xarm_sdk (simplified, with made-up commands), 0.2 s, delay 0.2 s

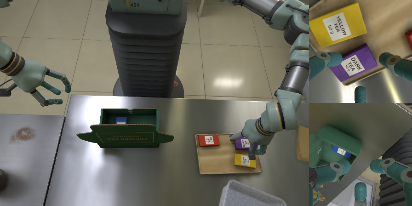R 475 -255 195, 1 42 -91, -100 0 0, 32, tips 0 -24 147, 21 12 147, -21 12 147. L 557 384 51, -1 0 -100, 9 -100 0, 58, tips 0 37 147, 32 -18 147, -32 -19 146. Base. Camera 791 48 789, -45 0 -89, -4 100 2
right.set_servo_cartesian([475.1, -255.0, 195.2, -179.7, 25.0, -90.0])
right.set_gripper_position(194)
right.move_thumb(0.0, -24.5, 146.6)
right.move_index(20.9, 11.7, 146.9)
right.move_middle(-20.8, 12.2, 146.6)
left.set_servo_cartesian([557.4, 384.2, 51.5, -179.7, 0.3, 4.9])
left.set_gripper_position(348)
left.move_thumb(0.0, 37.0, 146.5)
left.move_index(32.0, -18.3, 147.0)
left.move_middle(-32.1, -18.8, 146.4)
base.move(0.0, 0.0, 0.0)

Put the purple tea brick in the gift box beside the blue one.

right.set_servo_cartesian([475.1, -255.0, 195.3, -179.7, 25.1, -90.0])
right.move_thumb(0.0, -24.4, 146.6)
right.move_index(21.2, 11.8, 147.0)
right.move_middle(-20.5, 11.9, 146.8)
left.set_servo_cartesian([557.6, 384.2, 23.1, -180.2, 0.3, 3.4])
left.set_gripper_position(236)
left.move_thumb(0.0, 26.0, 146.5)
left.move_index(27.0, -15.3, 147.0)
left.move_middle(-23.1, -12.8, 146.4)
base.move(-0.1, 0.0, 0.0)
